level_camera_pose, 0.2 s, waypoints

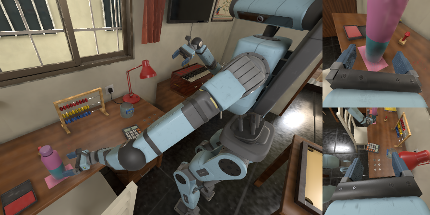R 143 295 938, -68 53 -52, -72 -30 63, 74. L -420 735 429, -95 17 -28, -28 0 96, 94. Camera 813, 6 59 80, 100 -10 0
R536574484432553448428470563074 L395684357405517472472500596094

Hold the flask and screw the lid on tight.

L392684356405517472472500596094
